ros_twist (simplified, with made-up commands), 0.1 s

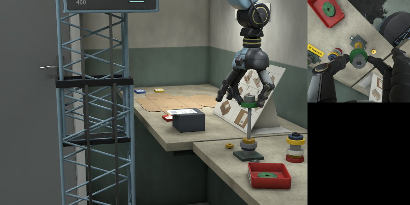R 492 472 203, -1 0 -100, -79 -62 1, 49, tips 0 -38 175, 30 101 174, 0 34 177, -30 95 176. Base. Camera 1917 -150 511, -96 20 -20, 20 98 -1

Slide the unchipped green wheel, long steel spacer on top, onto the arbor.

twist: {linear: {x: -0.003, y: -0.002, z: -0.047}, angular: {x: 0.14, y: 0.07, z: 0.00}}
gripper: {position: 0.035}
thumb: {thumb_x: 0.000, thumb_y: 0.000, thumb_z: 0.000}
index: {index_x: 0.000, index_y: 0.000, index_z: 0.000}
middle: {middle_x: 0.000, middle_y: 0.000, middle_z: 0.000}
ring: {ring_x: 0.000, ring_y: 0.000, ring_z: 0.000}
cmd_vel: {linear: {x: 0.000, y: 0.000}, angular: {z: 0.00}}
